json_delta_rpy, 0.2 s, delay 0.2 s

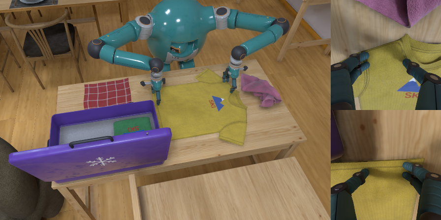R 421 -222 22, 0 -1 -100, -100 1 0, 70, tips 0 -44 146, 12 43 147, -12 43 147. L 425 200 27, 1 -1 -100, 100 0 1, 70, tips 0 44 145, 12 -43 147, -12 -43 147. Base. Camera 1339 -383 1097, -60 14 -79, 21 98 1

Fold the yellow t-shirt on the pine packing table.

{"right": {"grip": 0.56}, "left": {"position": {"x": 0.0, "y": -0.1, "z": -1.1}}}
